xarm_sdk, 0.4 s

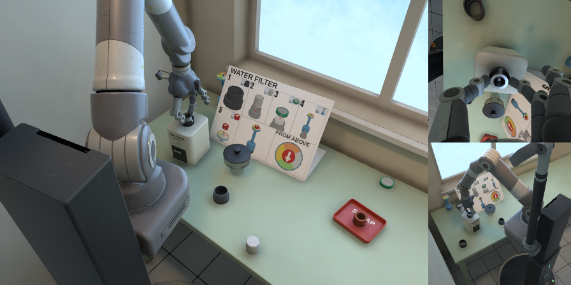R 542 167 190, 0 0 -100, 100 0 0, 37, tips 0 -32 176, 30 94 176, 0 29 178, -30 99 175. Base. Camera -315 -423 993, 64 36 -68, 46 -89 -4
arm.set_servo_cartesian([542.0, 166.7, 190.0, -179.9, 0.0, 90.2])
arm.set_gripper_position(208)
arm.move_thumb(0.0, -31.9, 175.6)
arm.move_index(30.3, 94.2, 175.9)
arm.move_middle(0.0, 28.6, 177.8)
arm.move_ring(-30.3, 99.5, 174.8)
base.move(0.0, 0.0, 0.0)

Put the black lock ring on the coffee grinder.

arm.set_servo_cartesian([542.1, 166.5, 190.0, -179.8, 0.0, 90.2])
arm.set_gripper_position(398)
arm.move_thumb(0.0, -48.5, 175.6)
arm.move_index(30.3, 118.2, 162.2)
arm.move_middle(0.0, 46.3, 177.8)
arm.move_ring(-30.3, 116.7, 164.0)
